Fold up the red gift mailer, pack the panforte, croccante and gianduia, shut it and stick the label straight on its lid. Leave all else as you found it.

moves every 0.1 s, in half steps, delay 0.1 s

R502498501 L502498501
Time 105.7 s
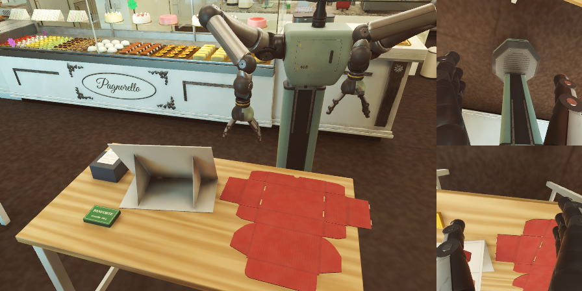C534 R519679540500600501600500490126t500425645i523574647m500574647r477574647e488568596 L628656544499600501401499510126t500576645i523426647m500426647r477426647e699561557

R501494502 L502496501
R501486502e501488496 L501486502e499488498
R501474502e501476496 L501474504e499476498
R502462501e503464495 L501464504e499466498
R503452503e504458499 L502454501e500460500
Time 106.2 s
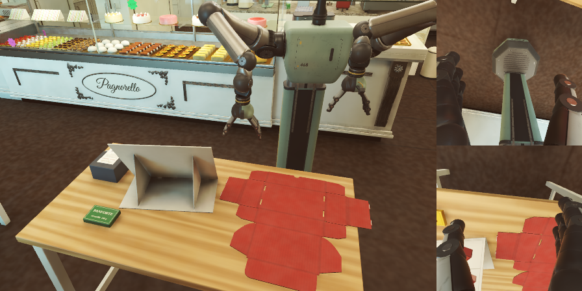C534 R518675540501600501600500490126t500425645i523574647m500574647r477574647e488565596 L628652544499600501401499510126t500576645i523426647m500426647r477426647e699558557

R503446503e502456499 L502448501e501456502
R501452502e501458498 L502452501e500458500
R501456502e503458495 L501456502e498458499
R502458501e503458495 L501458502e498460499
R502458501e503460495 L501460502e499460498
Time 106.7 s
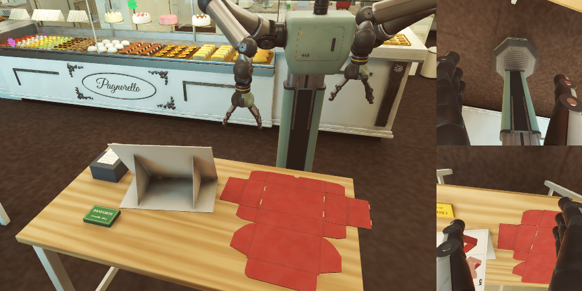C534 R518662540500600501600500490126t500425645i523574647m500574647r477574647e488553597 L628639544499600501401499510126t500576645i523426647m500426647r477426647e699547557

R503460503e503462495 L503462503e499462498
R502458501e501460496 L503458503e499462498
R501456502e503460495 L502456501e499460498
R501458502e503460495 L502460501e499462498
R502460501e503462495 L501460502e498462499
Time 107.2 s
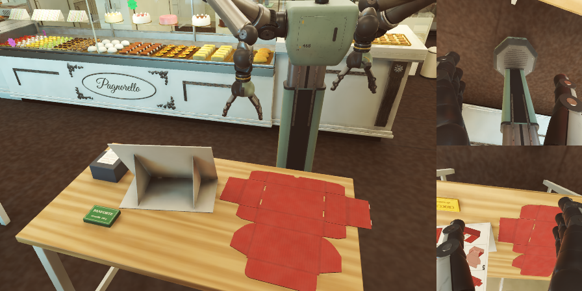C534 R518651540500600501600500490126t500425645i523574647m500574647r477574647e488542597 L628628544499600501401499510126t500576645i523426647m500426647r477426647e699535557

R503462503e503464495 L501462504e498464499
R501462504e501464496 L503462503e499464498
R501460502e501462496 L502462501e499462496
R502460501e502460493 L501460502e497462497
R502464501e502462493 L501466502e496464495
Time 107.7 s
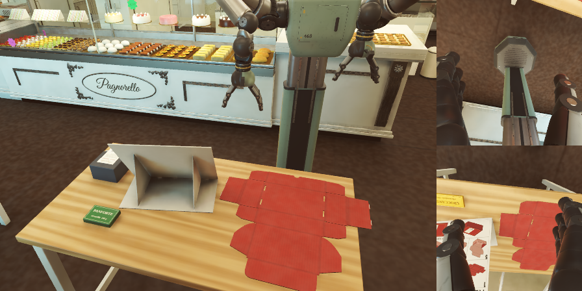C534 R519640540501600501600500490126t500425645i523574647m500574647r477574647e488531597 L628618544499600501401499510126t500576645i523426647m500426647r477426647e699525557

R502474501e502470491 L503476503e498472494
R501488502e502486491 L503488503e499486496
L502496501
hold
hold
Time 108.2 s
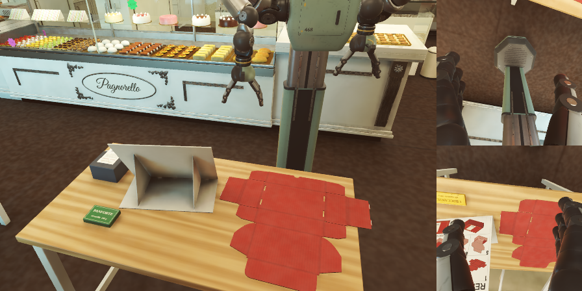C534 R518636539501600501600500490126t500425645i523574647m500574647r477574647e488525596 L628614544499600501401499510126t500576645i523426647m500426647r477426647e699519557

R503496503
hold
B505499495
B516498486
B528497476
B536496467
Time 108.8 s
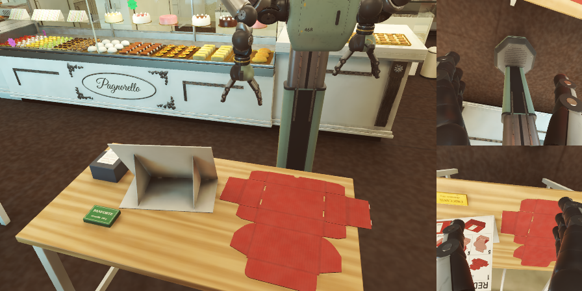C534 R516635540500600500599500488126t500425645i523574647m500574647r477574647e486525596 L626613542499600500401499512126t500576645i523426647m500426647r477426647e696519552

B542494462
B543494462
B539495466
B530496472
B519497481
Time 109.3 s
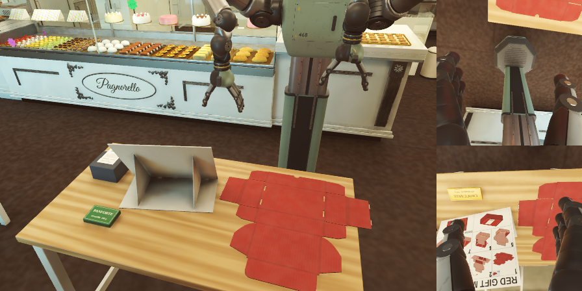C534 R496637530501600501597500475126t500425645i523574647m500574647r477574647e475525592 L605614518500600501403499525126t500576645i523426647m500426647r477426647e678519521

B507499493
hold
hold
hold
hold
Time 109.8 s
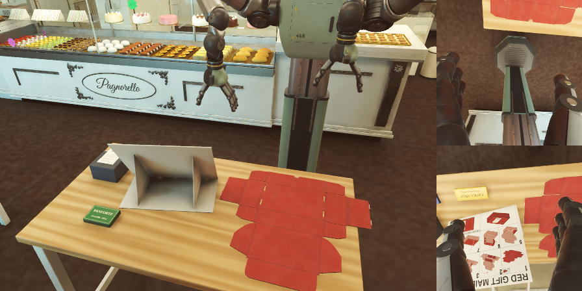C534 R493636531500600500596500472126t500425645i523574647m500574647r477574647e472525593 L600613515499600501404499528126t500576645i523426647m500426647r477426647e673518515

hold
hold
hold
hold
hold
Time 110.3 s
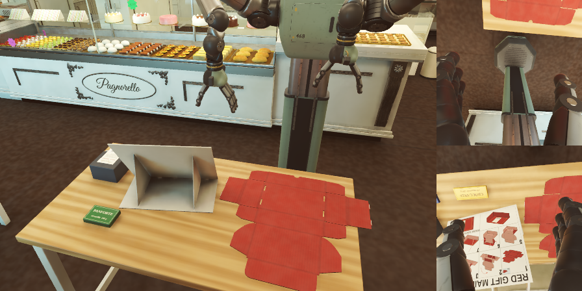C534 R492636530501600501596500472126t500425645i523574647m500574647r477574647e472525592 L600614514500600501404499528126t500576645i523426647m500426647r477426647e672519514

hold
R500498500
R496496501
R491494507
R486492510498500501500
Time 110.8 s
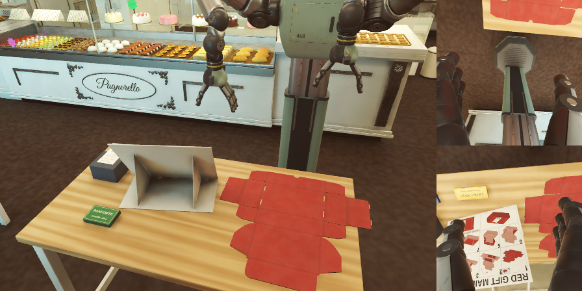C534 R492636530501600501596500472126t500425645i523574647m500574647r477574647e472525592 L600613514500600501404499528126t500576645i523426647m500426647r477426647e673519514

R480490512496502501500e497496519
R477488513496502499500e496494524
R473488516e495496526
R470488519496502499500e494498531
R468488521496502499500e492500538
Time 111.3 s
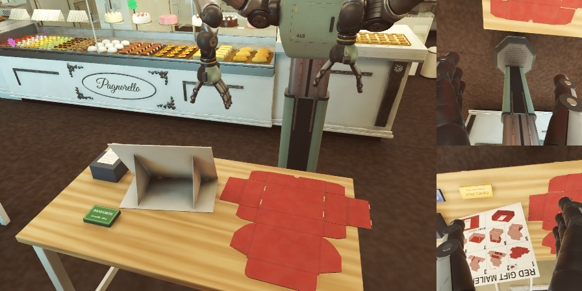C534 R485634533501600498596498471126t500425645i523574647m500574647r477574647e470524599 L600613515500600501404499528126t500576645i523426647m500426647r477426647e673519514

R469486523496500499500e490502540
R470488525493500498500e491504542
R468490527493500496500e491506548
R471494529493500496500e491512548
R477496529492500494500e491518548
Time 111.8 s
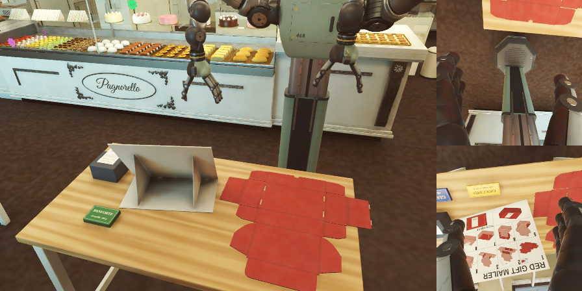C534 R475631540504600491595493471126t500425645i523574647m500574647r477574647e467526616 L600613515500600501404499528126t500576645i523426647m500426647r477426647e673519514

R481498528492498492500e491520548
R487504527492496492500
R493508527491494490500
R500512523489492489500
R507516519489492489500
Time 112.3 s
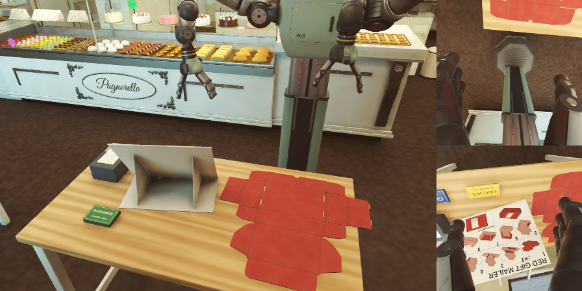C534 R471632546513598484595484474126t500425645i523574647m500574647r477574647e464533628 L600613515500600501404499528126t500576645i523426647m500426647r477426647e673519514

R514522515489490489500e489550536
R521528509488488487500e486562533
R530534502488488487500e485568527
R538540496488488487500e485574514
R547546491488486487500e487580504
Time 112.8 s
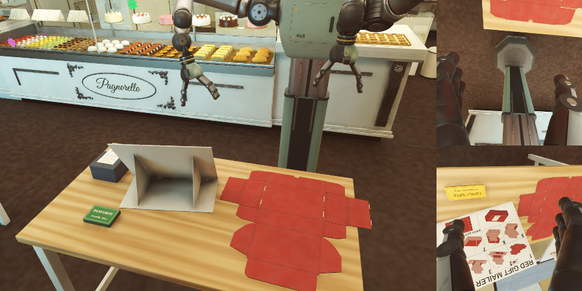C534 R475639548527593474594469487126t500425645i523574647m500574647r477574647e461547638 L600613515500600501404499528126t500576645i523426647m500426647r477426647e673519514

R554548485490484488500e486584494
R564550478491480490500e485588477
R574550473493478491500
R581546469494476493500e489576453
R585544470494472493500e495570443
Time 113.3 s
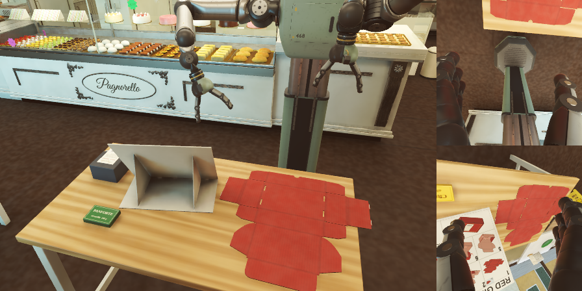C534 R491652543542587472591458506126t500425645i523574647m500574647r477574647e458569635 L600613515500600501404499528126t500576645i523426647m500426647r477426647e673519514

R586534466493470498500e497556437
R589534469494466500500e500550425
R585524470493464504500e503538420
R582522473493464506500e506526415
R575518477494462510500e509518412
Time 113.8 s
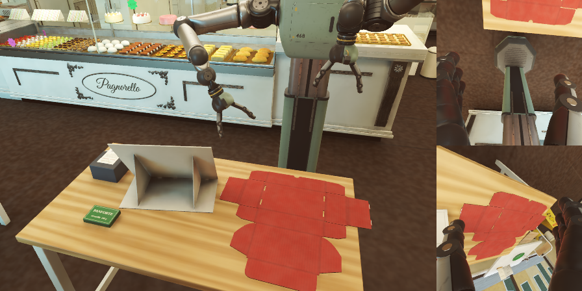C534 R514663534550584481584458535126t500425645i523574647m500574647r477574647e457584617 L600613514500600501404499528126t500576645i523426647m500426647r477426647e673519514

R563514481495462512500e513508411
R555512483494462514500e515498413
R546510485494464516500e517490419
R536508488495464520500e519482420
R524506489493466521500e521474426
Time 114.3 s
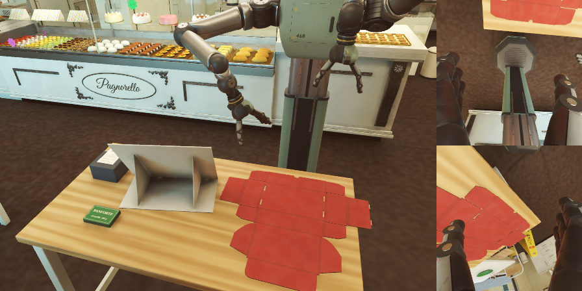C534 R530668529545589494569470565126t500425645i523574647m500574647r477574647e461585594 L600613514500600501404499528126t500576645i523426647m500426647r477426647e672519514

R516506489494466522500e522468430
R508504490496470522500e524466435
R499500490496472522500e524468444
R491498490496474522500e524464450
R487498491496476522500e524462452
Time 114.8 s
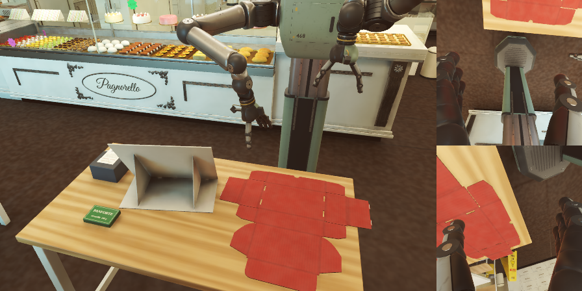C534 R533670526527596500551486585126t500425645i523574647m500574647r477574647e467577577 L600613514500600501404499528126t500576645i523426647m500426647r477426647e672518514

R485496492497480519500e522466461
R483494492497482519500e521468465
R483492490497484518500e523468469
R484494494498488515500e516478477
R486494495499490513500e517480479
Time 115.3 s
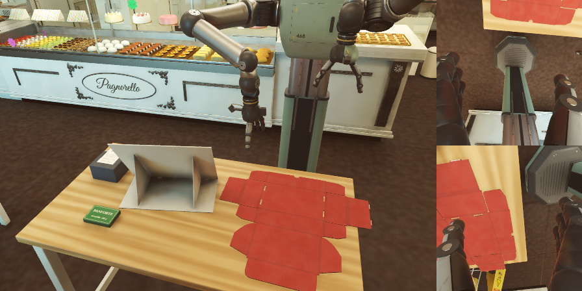C534 R528669523508600501535496594126t500425645i523574647m500574647r477574647e472567567 L600613514500600501404499528126t500576645i523426647m500426647r477426647e673518514

R488494495499492511500e510480485
R491494496498494507500e509486489
R494496500499496504500e505496495
Re501500498
hold
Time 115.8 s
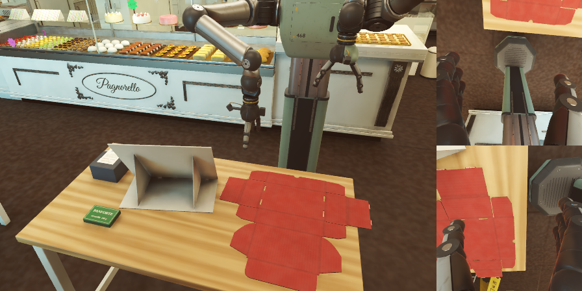C534 R524668521500600500528500596126t500425645i523574647m500574647r477574647e475563564 L600614515500600501404499528126t500576645i523426647m500426647r477426647e672518514

hold
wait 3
R503498503
hold
hold
R495504483498524494500t500501500i500499500m500499500r500499500 L501520481505478509500t500499500i500501500m500501500r500501500
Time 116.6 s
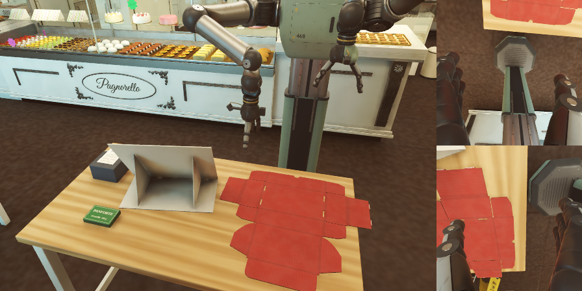C534 R524668521500600500528500596126t500425645i523574647m500574647r477574647e475563564 L600613514500600501404499528126t500576645i523426647m500426647r477426647e673519514

R490512463499546488500t500504500i500496500m500496500r500496500 L501540460511458518500t500495500i500505500m500505500r500505500
R485518454498554484500t500507500i500492500m500492500r500492500 L505548451513450523500t500492500i500508500m500508500r500508500
R487516454498556484500t500510500i500490500m500490500r500490500 L505548451513450523500t500490500i500510500m500510500r500510500
R488514456498556486500t500510500i500490500m500490500r500490500 L504546453512450522500t500490500i500510500m500510500r500510500
R487514460498554486500t500509499i500490499m500490499r500490499 L500544456512450522500t500491500i500510500m500510500r500510500
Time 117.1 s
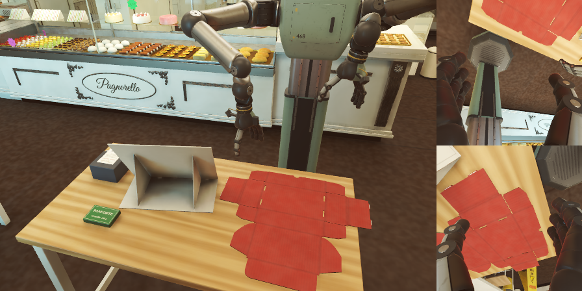C534 R521672510511599497566495575112t500433646i523564647m500564647r477564647e473568566 L600625503481598508402482488112t500566645i523436647m500436647r477436647e684532510

R487516460496554485500t500507499i500490499m500490499r500490499 L501544458514450521500t500493500i500510500m500510500r500510500e545554498
R484516459496554485500t500506500i500491500m500491500r500491500 L501544458515450519500t500494500i500511500m500511500r500511500
R486516458496554487500t500507500i500496500m500496500r500496500 L501542458517450516500t500494500i500511500m500511500r500511500
R486516456496554487500t500507500i500497500m500497500r500497500e502522499 L500544456519448516500t500493500i500511500m500511500r500511500
R486516456498554486500t500504501i500495500m500495500r500495500 L501542458519450516500t500492499i500511500m500511500r500511500
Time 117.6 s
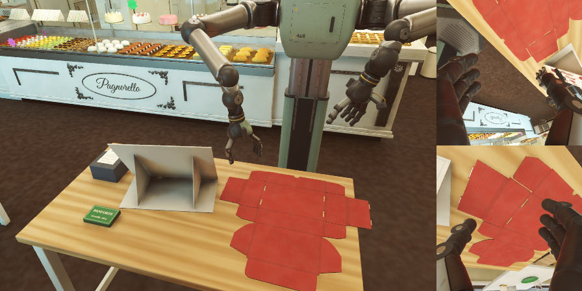C534 R518677498520597486594485532090t500443645i523552647m500552647r477552647e471576568 L600637491461592508424473441087t500557646i523452647m500452647r477452647e696547509

R488514458498554484500t500498500i500499500m500499500r500499500 L501540460521450515500t500491499i500512500m500512500r500512500
R489516460496554485500t500500499 L501538460520452513500t500491500i500512500m500512500r500512500
R486516458496554487500t500502499i500500501m500500501r500500501 L500540461522450513500t500490500i500505500m500505500r500505500
R487516460496554487500t500513500i500494500m500494500r500494500 L500540463522450513500t500490500i500505500m500505500r500505500
R489516460496554487500t500503500i500501500m500501500r500501500 L500538463524452510500t500490500
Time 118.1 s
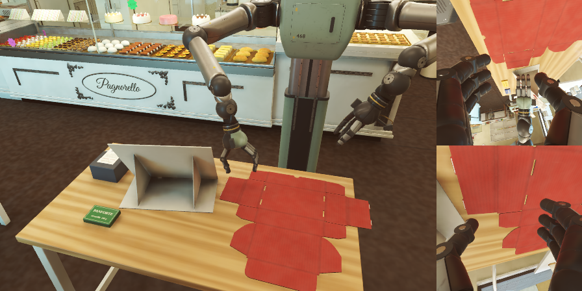C534 R514681485523594473594472482085t500446645i523550647m500550647r477549647e472583569 L600649479447585504464482408061t500545645i523466647m500466647r477466647e701561510

R488516458496554487500i500502500m500502500r500502500 L500538463524452510500t500490500e499532496
R488514458496554485500i500503500m500503500r500503500 L500538463524452510500t500497499i500503499m500503499r500503499
R489516460496554485500e517524485 L500538463525452510500t500488497i500508498m500508498r500508498
R489516460498554486500e520524484 L500536463525452508500t500498500i500500499m500500499r500500499
R490514457496554487500e524530481 L500536463527452507500t500496500i500501500m500501500r500501500
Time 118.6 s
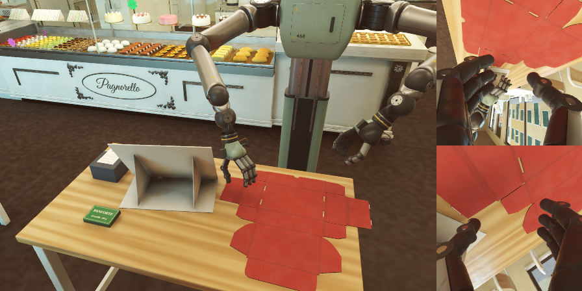C534 R510687471517590459564458435083t500449645i523550647m500550647r477550647e476592567 L600661466439579497515507401041t500532644i523473646m500473646r477473646e701572509

R489516460496554487500 L499536465527452507500t500501501i500496501m500496501r500496501
R488514458496554487500 L499536465527452507500
R488514458498554486500 L501536465526452505500
R491514459498554486500 L499534465526452505500
R491514461496550487500 L499534465528452505500
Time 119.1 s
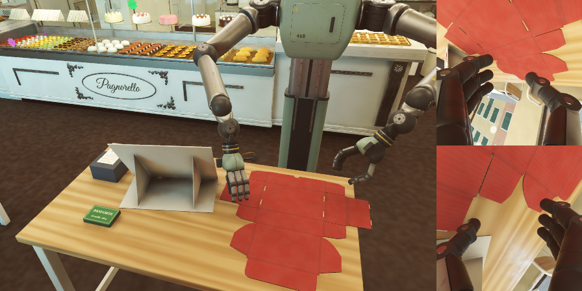C534 R507691460507588452523452415083t500449645i523550647m500550647r477550647e482598563 L600671457438578490552531420045t500533645i523469646m500469646r477469646e699580508

R494508477496532493500 L499536465528452503500
L497534466528452503500
L497534466528452503500
L499534465527452501500e459524488
L499534465527452499500e455522488
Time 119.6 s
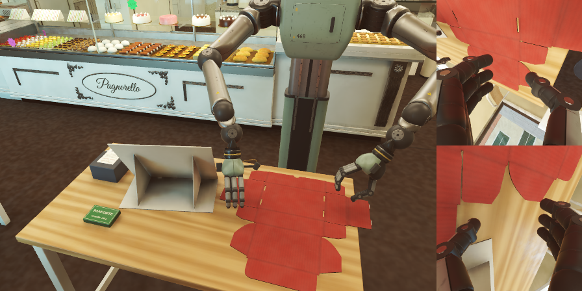C534 R506692456502587450504450414083t500449645i523550647m500550647r477550647e486602560 L599681446442580483578549462046t500533645i523469647m500469647r477469647e692588507

L499534465527452499500e451524489
L499532465527452501500
L498532463527452501500
L497532466527452501500
L498532469527454499500
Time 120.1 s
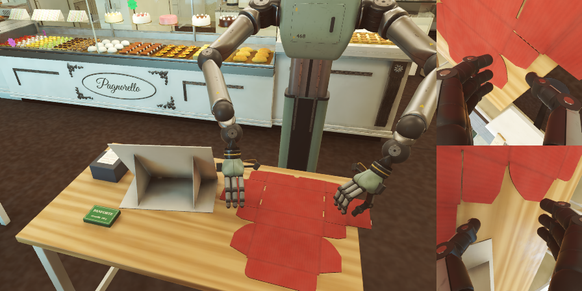C534 R506693456502587450504450414083t500449645i523550647m500550647r477550647e486602560 L599693435451585480583552520046t500533645i523469647m500469647r477469647e676596503

L499518482516472500500
R501498502
hold
hold
hold
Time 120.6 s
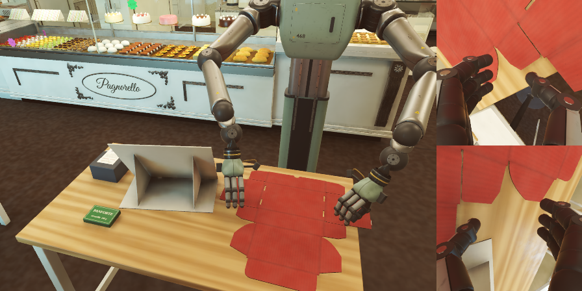C534 R506693455502587450504450414083t500449645i523550647m500550647r477550647e486602560 L599695432454586481580550534046t500533645i523469647m500469647r477469647e671598503

hold
L499496502
hold
L501496504
hold
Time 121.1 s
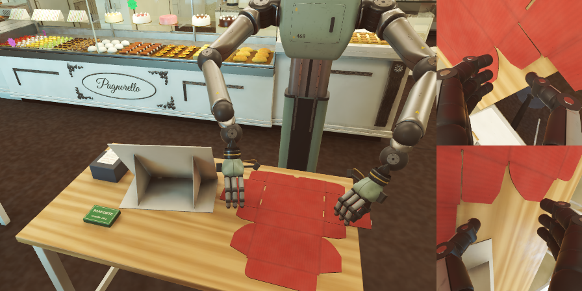C534 R506693455502587450504450414083t500449645i523550647m500550647r477550647e486602560 L599695432454586481580550534046t500533645i523469647m500469647r477469647e671598503

hold
hold
R501522502 L501522502
R501542502501500498500 L502544499
R501544504 L502546501499500498500
R499532504 L501532502
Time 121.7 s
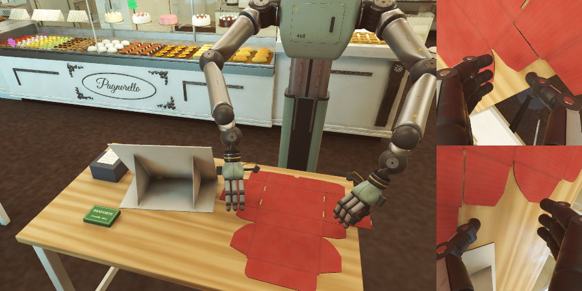C534 R506697455503587450504450413083t500449645i523550647m500550647r477550647e489604559 L599700432454587481580550534046t500533645i523469647m500469647r477469647e668601503

R501516504 L501516504
hold
Rt500498500
hold
R501506502498500501500t500497500 L499500502
